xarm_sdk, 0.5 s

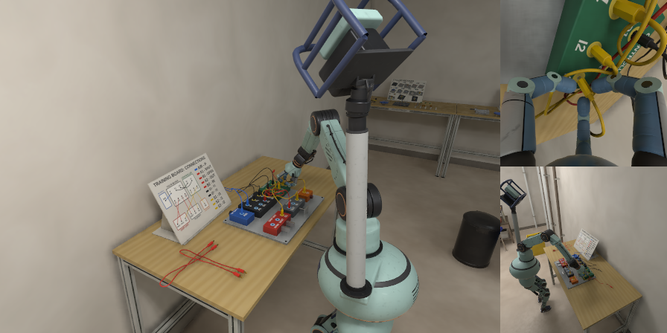R 483 -473 890, 53 -6 -85, 85 -6 53, 22, tips 0 -19 133, 17 10 132, -16 9 133. Base. Camera -208 976 1661, 49 -78 -39, -85 -53 0
arm.set_servo_cartesian([482.9, -472.8, 890.1, 147.9, 0.9, 85.3])
arm.set_gripper_position(134)
arm.move_thumb(0.0, -19.0, 132.6)
arm.move_index(16.8, 10.2, 131.7)
arm.move_middle(-16.4, 9.5, 132.6)
base.move(0.0, 0.0, 0.0)

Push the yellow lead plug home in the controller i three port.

arm.set_servo_cartesian([486.5, -472.6, 888.6, 172.0, -0.1, 85.9])
arm.set_gripper_position(140)
arm.move_thumb(0.0, -19.0, 133.0)
arm.move_index(19.2, 8.6, 133.9)
arm.move_middle(-16.1, 9.3, 132.4)
base.move(-0.1, 0.2, 0.0)
